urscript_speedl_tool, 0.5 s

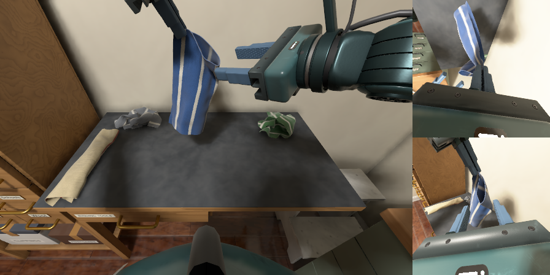R 48 102 311, -68 23 69, 61 -34 72, 54. L -52 59 374, 41 83 39, 0 -42 91, 3. Base. Head 0 42. Camera 1290, 0 67 74, 100 0 0

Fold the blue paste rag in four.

speedl(in_tool([0.000, 0.001, 0.049, 0.00, 0.00, 0.00]), a=5) # right
rq_move(131) # right
speedl(in_tool([0.000, 0.000, 0.000, 0.00, 0.00, 0.00]), a=5) # left
rq_move(246) # left
set_base([0.000, 0.000, 0.000])
set_head([0.00, 0.00])
